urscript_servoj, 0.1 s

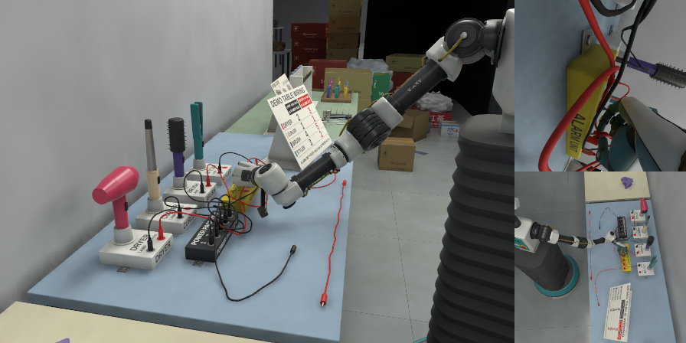R joints 17 38 28 -37 -73 45, 180 -755 855, -87 -34 -37, 35 -94 4, 0, tips 10 36 106, 20 54 110, 7 45 62, -10 44 55, -22 42 50. Torso joints 415. Base. Camera 1298 6 1379, -79 -51 -34, -55 84 0
servoj([0.2949, 0.6706, 0.4875, -0.6492, -1.2778, 0.7803])
rq_move(255)
set_thumb([0.010, 0.036, 0.106])
set_index([0.020, 0.054, 0.110])
set_middle([0.007, 0.045, 0.062])
set_ring([-0.010, 0.044, 0.055])
set_little([-0.022, 0.042, 0.050])
set_torso([0.415])
set_base([0.000, 0.000, 0.0000])

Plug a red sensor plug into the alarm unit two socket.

servoj([0.2861, 0.6721, 0.4982, -0.6322, -1.2747, 0.7790])
set_thumb([0.019, 0.050, 0.100])
set_index([0.021, 0.040, 0.101])
set_middle([0.006, 0.045, 0.061])
set_ring([-0.011, 0.043, 0.055])
set_little([-0.022, 0.043, 0.050])
set_base([0.000, 0.000, 0.0002])
